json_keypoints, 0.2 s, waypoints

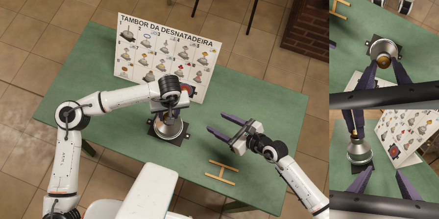R 509 -166 137, 43 69 -58, 84 -54 0, 70. L 485 19 164, 1 0 -100, -39 92 0, 44. Camera 118 -45 1210, 35 7 -93, 22 -98 0
{"right": {"points": [457.2, -248.8, 207.3, 471.3, -142.3, 137.3, 547.1, -190.5, 136.9]}, "left": {"points": [484.4, 18.9, 283.8, 472.6, 48.5, 163.7, 497.5, -10.8, 163.9]}}

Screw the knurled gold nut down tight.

{"right": {"points": [457.1, -248.4, 207.4, 471.2, -141.9, 137.5, 547.0, -190.2, 137.1]}, "left": {"points": [484.4, 19.3, 283.9, 469.9, 55.3, 163.7, 500.2, -16.9, 164.0]}}
